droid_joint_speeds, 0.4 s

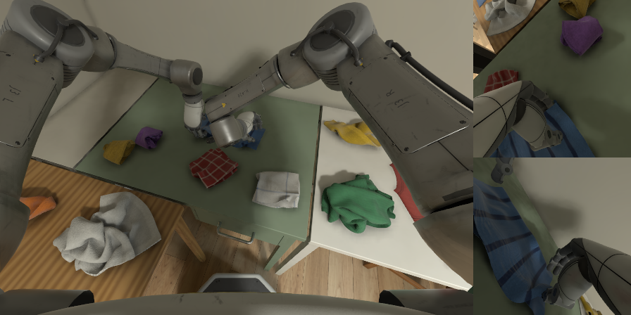R joints 96 14 -118 78 -128 79 -74, 676 -63 811, 18 -44 -88, 95 -15 27, 34, tips 14 25 134, 25 76 135, 7 76 135, -11 76 132. L joints 92 33 -127 59 -46 54 4, 724 142 815, 51 -24 -83, 79 -25 56, 34, tips 14 -26 134, 25 -76 135, 7 -76 135, -12 -76 131. Torso joints 703. Base. Head 0 53. Camera 131 1 1392, 59 0 -81, 0 -100 0

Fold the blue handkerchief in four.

[0.06, 0.03, 0.01, 0.13, 0.02, 0.06, 0.05, 0.67, 0.000, 0.000, 0.000, 0.000, 0.000, 0.000, 0.000, 0.000, 0.000, 0.000, 0.000, 0.000, 0.07, 0.08, -0.01, 0.16, -0.04, -0.03, 0.07, 0.68, 0.000, 0.000, 0.000, 0.000, 0.000, 0.000, 0.000, 0.000, 0.000, 0.000, 0.000, 0.000, 0.000, 0.000, 0.000, 0.000, 0.00, 0.00]
